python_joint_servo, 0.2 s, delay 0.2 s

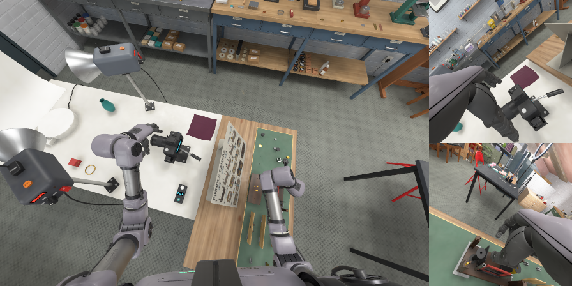R joints -15 4 104 -33 -104 111, 266 -402 149, 1 -4 -100, -41 -91 3, 17, tips 15 24 124, 22 69 126, 5 44 74, -11 40 66, -27 38 59. L joints 9 10 122 21 -94 -10, 483 270 321, 1 0 -100, -94 34 0, 96, tips 15 12 123, 26 -105 124, 5 -106 125, -16 -106 122, -40 -102 103. Torso joints 732. Base. Head -3 69. Camera 217 -3 940, 36 -2 -93, -5 -100 0
right.servo_j([-0.262, 0.066, 1.822, -0.575, -1.815, 1.944])
right.gripper.move(0.017)
right.move_thumb(0.015, 0.024, 0.124)
right.move_index(0.022, 0.069, 0.126)
right.move_middle(0.005, 0.044, 0.074)
right.move_ring(-0.011, 0.040, 0.066)
right.move_little(-0.027, 0.038, 0.059)
left.servo_j([0.149, 0.175, 2.134, 0.363, -1.636, -0.174])
left.gripper.move(0.096)
left.move_thumb(0.015, 0.012, 0.123)
left.move_index(0.026, -0.105, 0.124)
left.move_middle(0.005, -0.106, 0.125)
left.move_ring(-0.016, -0.106, 0.122)
left.move_little(-0.040, -0.102, 0.103)
torso.move(0.732)
base.move(0.000, 0.000, 0.000)
head.move(-0.050, 1.199)

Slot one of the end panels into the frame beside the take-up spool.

right.servo_j([-0.264, 0.067, 1.824, -0.573, -1.814, 1.945])
right.move_middle(0.005, 0.044, 0.073)
right.move_ring(-0.012, 0.041, 0.065)
right.move_little(-0.028, 0.037, 0.058)
left.servo_j([0.148, 0.175, 2.135, 0.362, -1.635, -0.174])
base.move(-0.091, -0.011, -0.069)
